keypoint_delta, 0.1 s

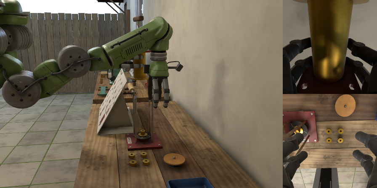R 61 244 838, 0 100 0, 14 0 -99, 86, tips 18 -51 146, 18 51 146, -18 50 146, -18 -50 146. L -11 119 1054, 96 0 26, -26 -1 96, 50, tips 19 32 146, 18 -34 146, -18 -34 146, -18 32 145. Base. Camera 482, 0 25 97, 100 0 0

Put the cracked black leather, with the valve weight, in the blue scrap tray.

R485496536499500505501500496t500500500i500500500m500500500r500500500 L493494532495501500494500531t500462483i500554472m500554472r500448471 B500500500
